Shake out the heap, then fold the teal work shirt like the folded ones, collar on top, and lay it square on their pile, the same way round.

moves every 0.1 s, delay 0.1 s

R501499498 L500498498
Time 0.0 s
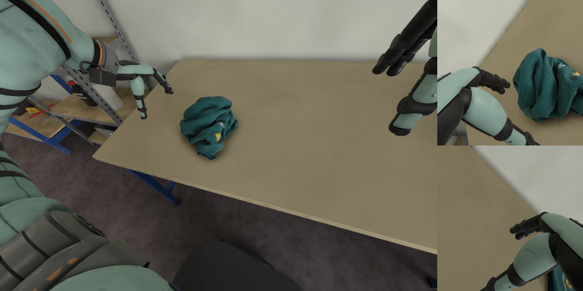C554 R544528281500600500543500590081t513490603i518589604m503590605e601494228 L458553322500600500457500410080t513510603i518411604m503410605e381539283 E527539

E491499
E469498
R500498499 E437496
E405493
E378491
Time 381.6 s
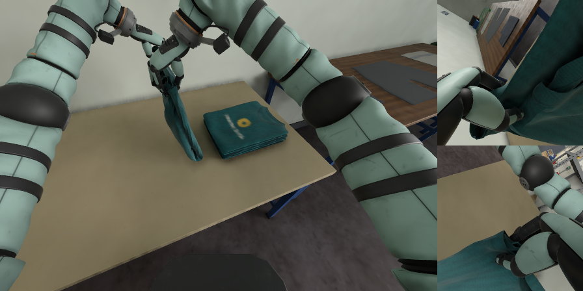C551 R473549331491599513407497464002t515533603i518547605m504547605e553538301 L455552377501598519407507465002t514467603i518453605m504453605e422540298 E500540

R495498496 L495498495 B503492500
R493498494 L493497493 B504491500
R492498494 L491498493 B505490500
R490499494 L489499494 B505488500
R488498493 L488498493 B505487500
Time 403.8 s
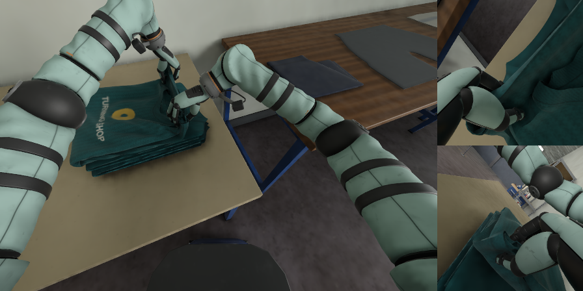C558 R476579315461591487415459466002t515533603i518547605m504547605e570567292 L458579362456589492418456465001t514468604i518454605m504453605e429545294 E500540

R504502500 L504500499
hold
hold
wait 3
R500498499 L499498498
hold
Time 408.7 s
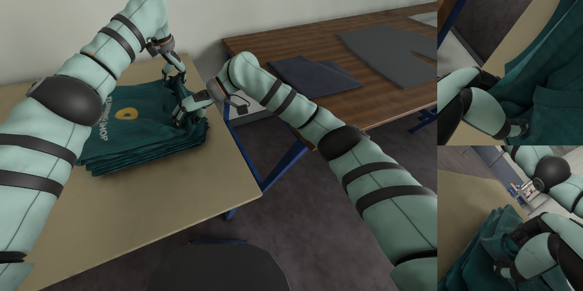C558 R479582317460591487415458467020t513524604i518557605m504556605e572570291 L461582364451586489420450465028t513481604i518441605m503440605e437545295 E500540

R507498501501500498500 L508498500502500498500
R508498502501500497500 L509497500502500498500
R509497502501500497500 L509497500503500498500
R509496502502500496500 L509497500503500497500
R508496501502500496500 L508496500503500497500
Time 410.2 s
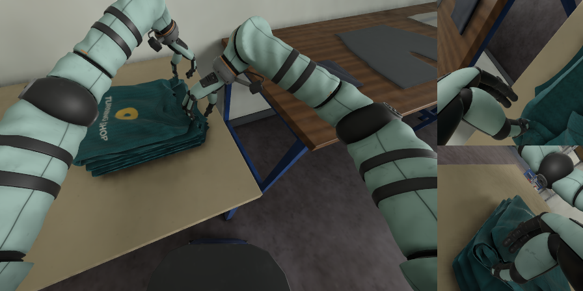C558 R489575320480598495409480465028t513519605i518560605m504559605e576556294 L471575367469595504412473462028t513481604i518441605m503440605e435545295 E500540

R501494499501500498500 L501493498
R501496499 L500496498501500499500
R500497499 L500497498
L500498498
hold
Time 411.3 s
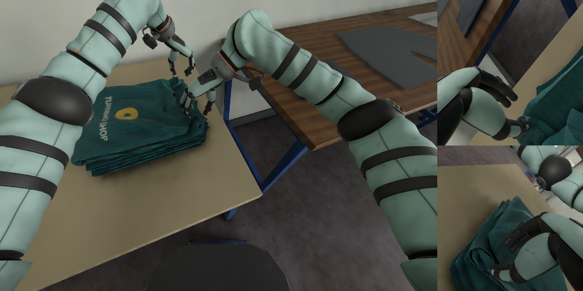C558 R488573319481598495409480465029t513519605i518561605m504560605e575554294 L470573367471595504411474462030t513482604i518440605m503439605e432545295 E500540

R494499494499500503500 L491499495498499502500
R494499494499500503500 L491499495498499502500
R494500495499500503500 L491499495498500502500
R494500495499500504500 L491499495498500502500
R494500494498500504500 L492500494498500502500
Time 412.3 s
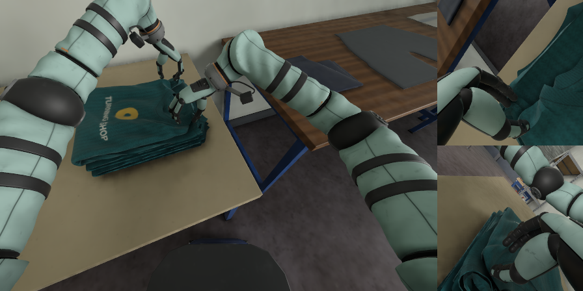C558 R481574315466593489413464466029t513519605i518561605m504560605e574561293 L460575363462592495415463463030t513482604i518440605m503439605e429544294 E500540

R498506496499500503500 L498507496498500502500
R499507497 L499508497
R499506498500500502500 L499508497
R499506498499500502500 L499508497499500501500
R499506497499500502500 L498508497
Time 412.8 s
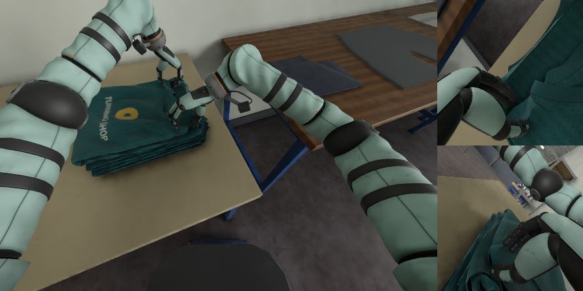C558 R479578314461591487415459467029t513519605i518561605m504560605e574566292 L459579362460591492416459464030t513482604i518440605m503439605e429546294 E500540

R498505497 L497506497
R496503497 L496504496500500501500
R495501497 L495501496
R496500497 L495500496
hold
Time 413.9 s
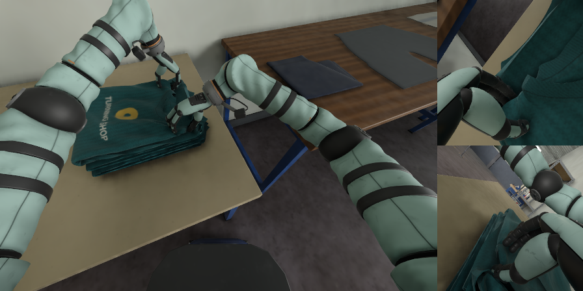C558 R477581313460590486416457467029t513519605i518561605m504560605e573570291 L456582361458591491416458465030t513482604i518440605m504440605e427548294 E500540

R499501498
Lm500499500
Li500499500
Rt501499501 Li500499500
Rt500500501i500497500m500497500 Lt500498500i500502500m500502500
R499501499t500503501i500495500m500495500 L499501498t500496500i500504500m500504500
R498502499i500495500m500495500 L499501498499500500500t500496500m500505500
Rt500504500i500495500m500495500 Lt500496500i500504500m500504500
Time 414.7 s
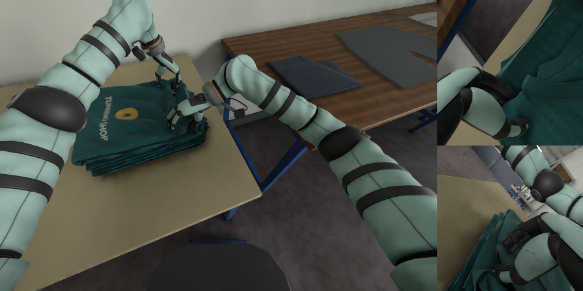C558 R477582312460591486416458467027t512519604i518558605m504558605e572570291 L456582361458590491416458465027t513481604i518441605m504442605e427548294 E500540

R498502499t500504500i500495500m500495500 L499501499t500496500i500504500m500504500
R498502499t500504500i500494500m500495500 Lm500504500
R498502498i500494500m500495500 L498500498t500496500i500503500m500504500
R498502498t500503501i500494500m500495500 Lt500496500i500503500m500504500
R498502499t500503501i500494500m500494500 L499500498t500496500i500503500m500504500
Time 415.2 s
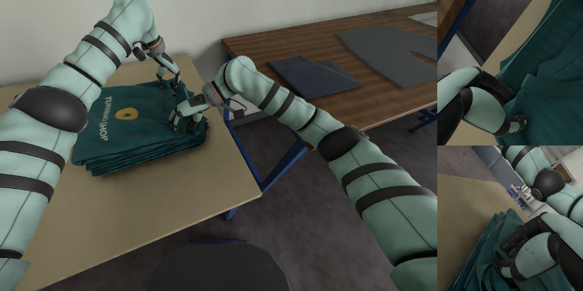C558 R477582312460590486416457467013t512525604i518551606m504551606e572570291 L456583361458590491416458465016t513476604i518447605m504448605e427549294 E500540

R498502499t500504500i500493499m500494499 Lt500496500i500504500m500504500
Rt500505500i500493499m500494500 Lt500496500i500504500m500504500
R499502499500501500500t500506500i500493499m500494500 Lt500495500i500504500m500504500
R499502499t500501499i500493498m500494499 Lt500495500i500504500m500504500
Rt500504499i499496499m500496498 Lt500494500i500505500m500505500
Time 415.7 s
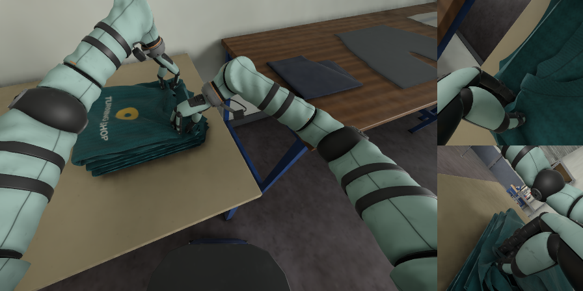C558 R477582313460590487416457467004t512528605i518546606m504545607e572570291 L456583361458590491416458465007t513472605i518451605m504453605e427549294 E500540

Rt502518494i498488495m500492496 Lt500493499i500506500m500505500
Rt504531487i497482491m501489494 Lt500496499i500506500m500506500
Rt505538479i497475485m501485491 Li500507498m500507499
Ri497475486 Lt500494499i500507498m500504499
Lt502479494i499511496m500506496
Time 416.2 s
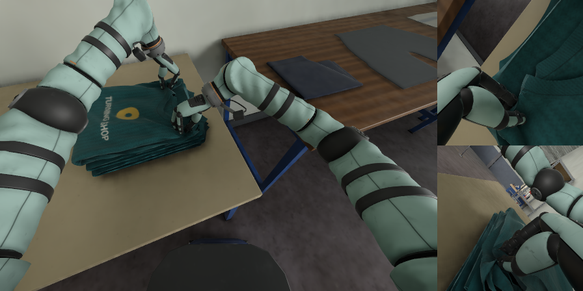C558 R476583313459590487416457467000t513530605i518542606m507543606e572571291 L456583361458590491416458465003t513473606i518456606m504458607e427549294 E500540

Lt504465485i498517491m501510493
Lt506457477i497523487m501514491
Li497524486
R500500499 L500499499t506459477
R500499499 L501497499
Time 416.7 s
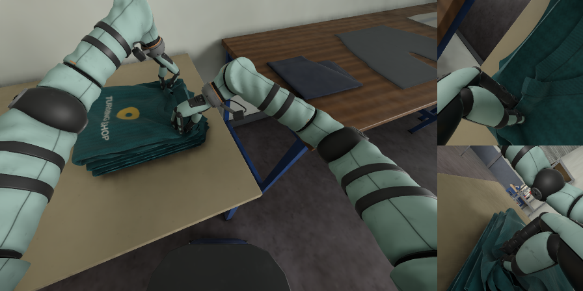C558 R476583313459590487416457467000t512531605i518542605m503543606e572571291 L456583361458590491416458465000t512471606i518459605m502458606e427549294 E500540

R500497499500500499500 L501495499
R500495499 L501494498
R500493499501499499500 L500492498
R500491499501499499500 L500490498501499500500
R501491499500500499500 L501490498
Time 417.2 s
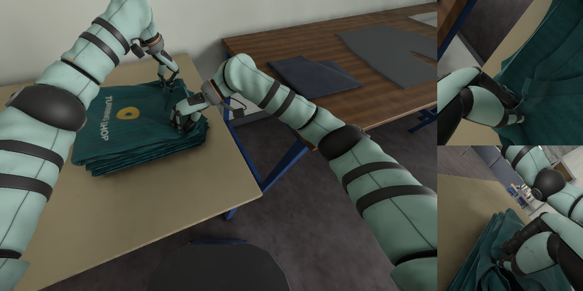C558 R476581312461591487415459467000t512531605i518542605m503543606e572569291 L456581361458590490416458465000t512470606i518459605m503458606e428547294 E500540

R501492499500500498500 L501491498501500500500
R501492499 L501492498
R501493499 L501492498
R501494499 L501493498
R500495498501500499500 L501495498
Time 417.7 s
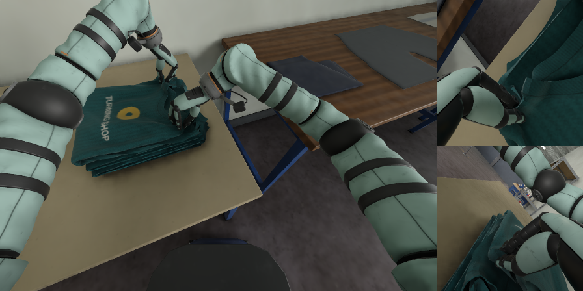C558 R477577312463592487415461466000t512531605i518542605m503543606e572566292 L456577361458590491417458464000t512470606i518459605m503458606e428545294 E500540

hold
R501498499500500500500 L500498498
hold
hold
hold
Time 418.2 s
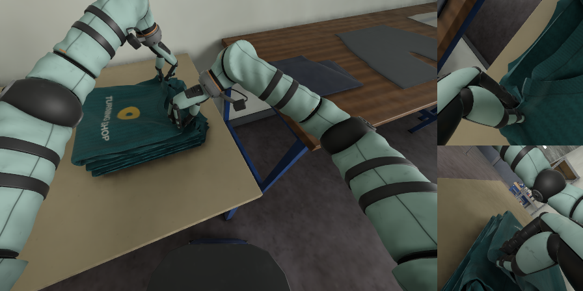C558 R477576312463592487414461466000t512531605i518542606m503543606e572565293 L456576361458590491417458464000t512470606i518458605m503458606e428545294 E500540

hold
R501498499 L502498498501500501500
R502498499 L503497499
R504497500 L504497500
R505497501 L505497500501500501500
R505497501 L506497500
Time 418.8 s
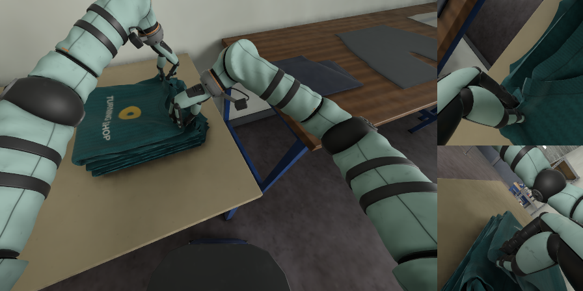C558 R478576313463592487414461466000t512531605i518542606m503543606e572565292 L458575362457590492417458464000t512470606i518458605m503458606e429544294 E500540

R506497501 L506497501501500501500
R506497501 L506497501
R506497501 L507497501502500501500
R506497501 L507498501
R506498501500501501500 L507499500501500501500
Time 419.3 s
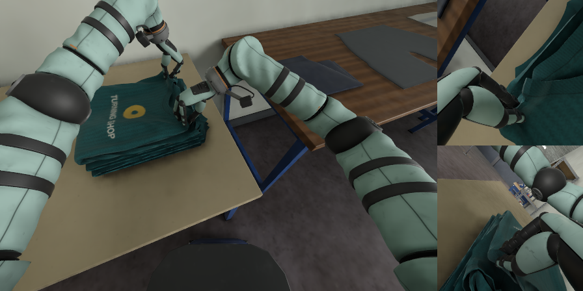C558 R481575314463592487414461466000t512531605i518542606m503543606e574564292 L461575364456589494418457463000t512470606i518458605m503458606e433543295 E500540

R507499501 L507499500501500501500
R507499501 L507499500501500501500
R506500501 L506499500501500502500
R505501501 L506500500
R506501501500500501500 L507501500500500501500
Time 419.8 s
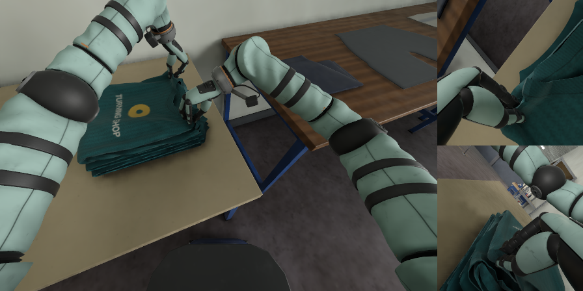C558 R484575315462592487414460467000t512531605i518542606m503543606e577565292 L464575365453588495419455462000t512470606i518458605m503458606e437542295 E500540

R506501502 L506502500500500501500
R505501501 L506502500
R504501500 L504501499501500501500
R503501500 L503501498
R502501500 L502501498500500501500
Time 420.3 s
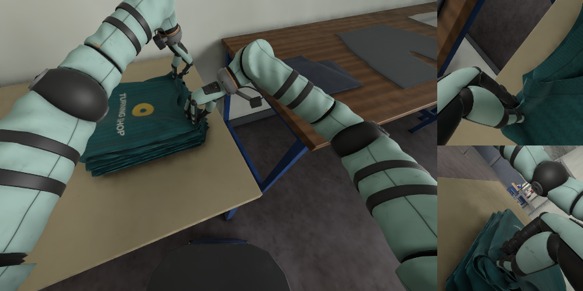C558 R486577316461591487415460467000t512531605i518542606m503543606e578566291 L467577366452588495420454462000t512470606i518458605m503458606e442541296 E500540

L501499498
hold
hold
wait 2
R500499499501500499500 L500500497501500498500
R500500499501500497500 L500501497501500497500
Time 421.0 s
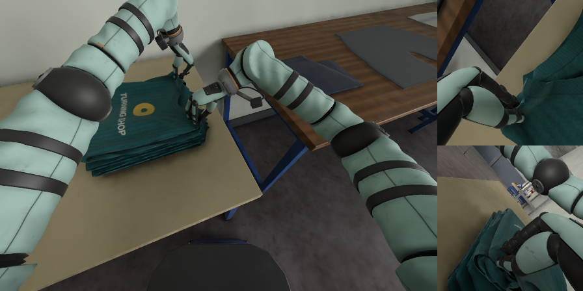C558 R487577317462591487415460467000t512531605i518542606m503543606e578567291 L468577367451587495420453462000t512470606i518458605m503458606e443541296 E500540

R500501499501500496500 L499502497501500497500
R500501499502500495500 L500502497501501497500
R500501499502500495500 L500501497501501497500
R500501499502500496500 L499501498500500497500
L500500498500500498500
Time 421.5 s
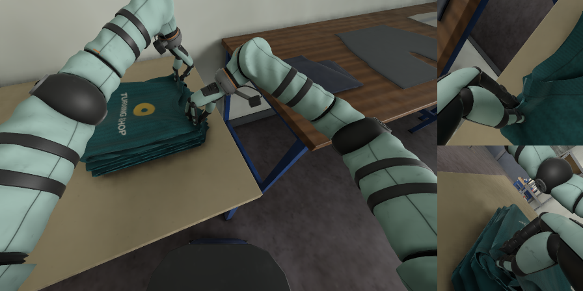C558 R487579317468594490412467466000t512531605i518542605m503543606e578564292 L468579367456590497417458462000t512470606i518458605m503458606e439544295 E500540

hold
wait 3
Rt505536480 Li497523486
Rt504526487i498485492m501492494 Lt504470485i499514492m501507494
Rt501506497i500502499m500506499 Lt501492496i500495500m500493498
Rt500490500i500515500m500511498 Lt500509499i500488500m500487500
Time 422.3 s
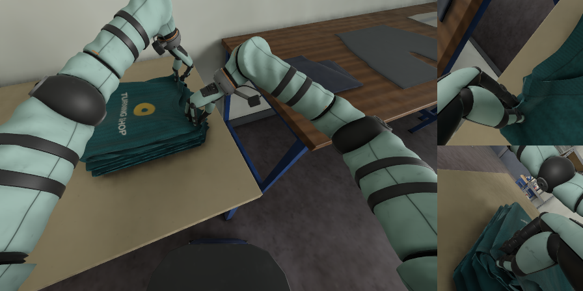C558 R487579317470595491412469466000t513531604i518543606m504544606e577563292 L468579367458590497417460462000t512469605i517457605m503457606e439544295 E500540

Rt500487500i499518500m499515499 Lt500513499i501484499m500486499
Rt500484501i499517499m499513500 Lt500516500i501484499m500487500
Rt500493500i500507499m500507500 Lt500508500i500491500m500493500
Rt500498500i500501500m500502500 Lt500502500i500498500m500497500
hold
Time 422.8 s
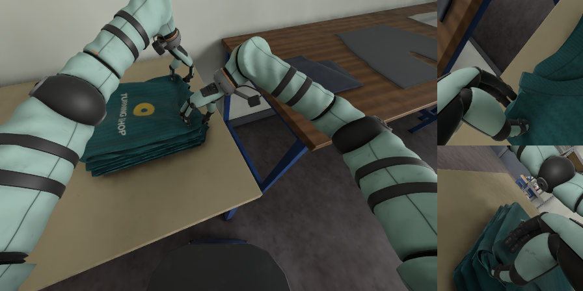C558 R487579317470595491412469466030t513518604i518561605m503560605e577563292 L468579367458591497417460462030t513482604i518439605m503440605e439544295 E500540

Li500501500
Ri500499500
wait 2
R502498499500500499500 L501498498501500499500
R503497499500500498500 L503497498501500498500
R505495500501500498500 L504496498502501498500
R506494501501500497500 L505494499502501497500
R506493501502500496500 L506493499503501496500
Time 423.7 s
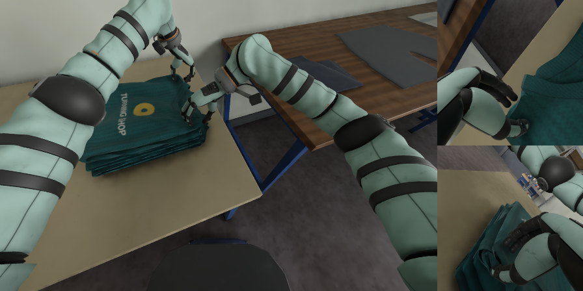C558 R488578317472596491411471465029t513519604i518560605m503560605e578562292 L469579367459591499416462462029t513481604i518440605m503440605e438545295 E500540

R506491501502500495500 L506491499504501495500
R505490500502500495500 L504490499503501494500
R503490499502500496500 L503489498503501494500
R502489499502500497500 L502489498504501494500
R502488500502500497500 L502489498504501494500
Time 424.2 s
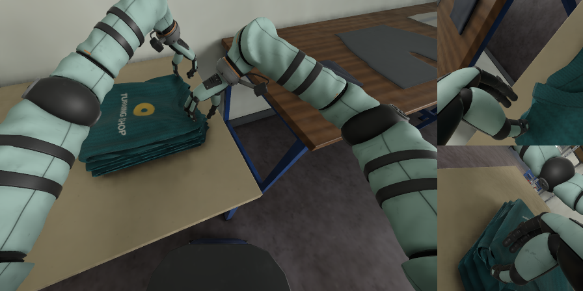C558 R491574318480598494409479465029t513519604i518560605m503560605e579556293 L472575368468595505412472462029t513481604i518440605m503440605e435545295 E500540

R502488500502500497500 L501489497503501495500
R501489499502500497500 L501488497502501496500
R501489499502500497500 L501489498502501496500
R501490499501500497500 L500490498502501496500
R500492499 L500492498502500497500
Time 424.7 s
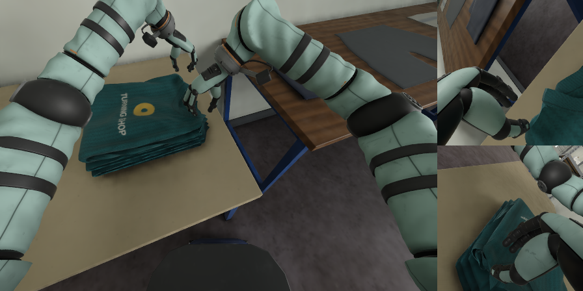C558 R492569319486599498408486464029t513519604i518560605m503560605e578550294 L473570368477597511409483462029t513481604i518440605m503440605e431545294 E500540

R500494498501500499500 L500494498
L500496498501500499500
hold
R500499499
hold
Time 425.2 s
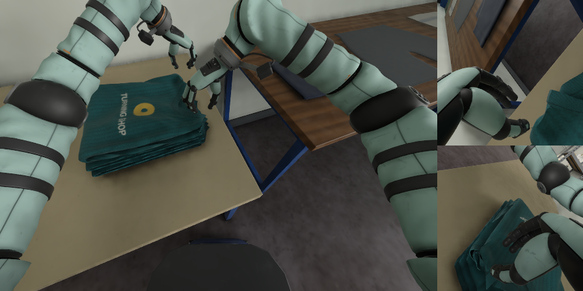C558 R492567319488599499408488464029t513519604i518560605m503560605e577548294 L473567368481597513409487462029t513481604i518440605m503440605e429546294 E500540

hold
hold
R502494498500501500500 L499493497500500499500
R504488498501502500500 L497488496501500498500
R506482497501504500500 L495482495502499497500
R508478496501505500500 L492478494502498497500
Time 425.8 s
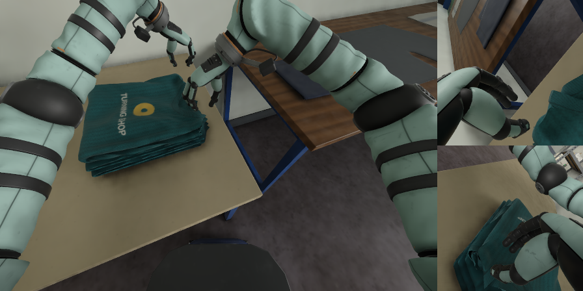C558 R493564318488599500407488466029t513519604i518560605m503560605e578547294 L472564367483597514408489462029t513481604i518440605m503440605e428545294 E500540

R510476496502506500500 L490475493502498496500
R512474496502507500500 L487473492502498495500
R512475496502507500500 L485474490503498494500
R513477496502508500500e514484494 L483476489503498494500e479495493
R513481496501510500500 L481479488502496496500
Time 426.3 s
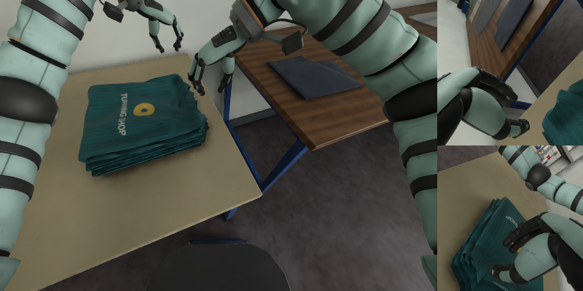C558 R499551317488599505403489478029t513519604i518560605m503560605e585539292 L466551364491598518409499458029t512481604i518440605m503440605e420542291 E500540

R513483497500511501500 L479481487501494498500
R514484497500511501500 L478483487500494499500
R513486497500511501500 L477485486500495499500
R512488498499511501500 L477487485500495499500
R511490498499510501500 L477489486500495499500
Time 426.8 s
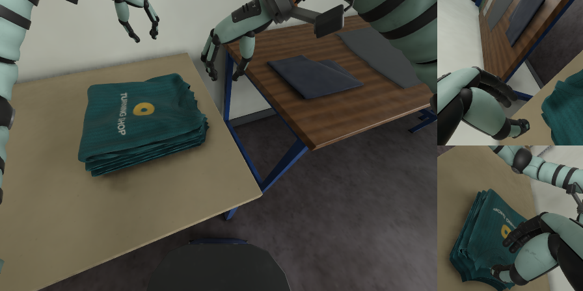C558 R506543316488599508401488499029t513519604i518560605m503560605e594532287 L454542357492598520414504449029t512481604i518440605m503440605e407539286 E500540

R510493498500509500500 L478491486500496499500
R510495498500508500500 L480494487500496499500
R508496498500506501500 L484495490
R505497499499504501500 L489497493499498500500
R503498499499502500500 L495498496
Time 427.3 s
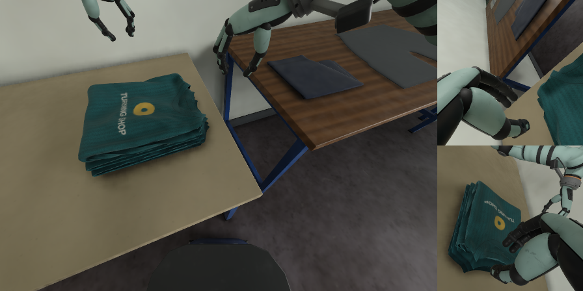C558 R511540316488599510402487514029t513519604i518560605m503560605e600529283 L443539351493598519418505443029t512481604i518440605m503440605e398538279 E500540

R501499499
hold
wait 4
L501498500
hold
hold
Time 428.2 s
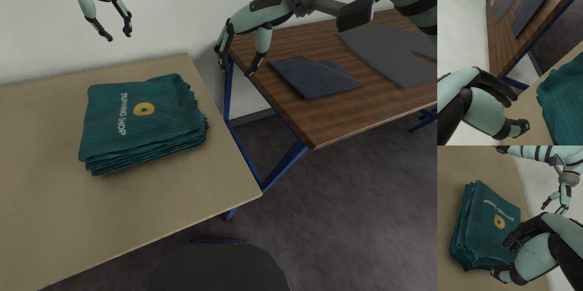C558 R512540316488599509402487515029t513519604i518560605m503560605e601529283 L442539351492598519419505442029t512481604i518440605m503440605e397538278 E500540

hold
R501498498t500494500i500506500m500506500 L495498494501499500500t500506500i500494500m500494500
R502498498501501500500t500488500i500512500m500511500 L489498490501498499500t500512500i500488500m500488500
R503498498t500485500i500515500m500515500 L483499485500498498500t500515500i500485500m500485500
R503498497500501500500 L479499481500497498500
